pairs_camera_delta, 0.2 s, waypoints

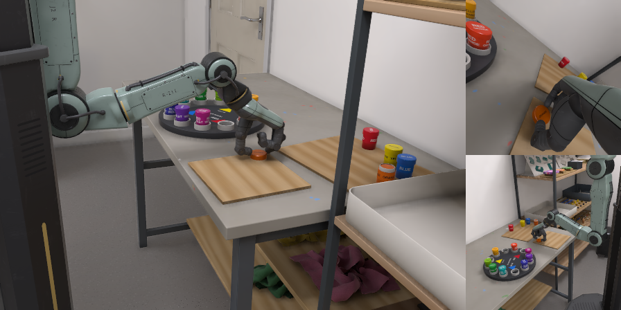R 68 0 1194, -3 92 39, 94 -10 32, 21, tips 23 27 129, 23 82 131, 8 52 84, -13 48 75. Base. Camera 1273, 3 -92 -39

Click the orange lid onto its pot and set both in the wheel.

position x=+36 y=-8 z=-23 rotation rx=+0.0 ry=-0.2 rz=-0.2 grip=-15 thumb thumb_x=+1 thumb_y=+19 thumb_z=-7 index index_x=+3 index_y=-18 index_z=-8 middle middle_x=+0 middle_y=+0 middle_z=-4 ring ring_x=+0 ring_y=+0 ring_z=-2 | base forward=+0 left=+0 turn_left=+0.0
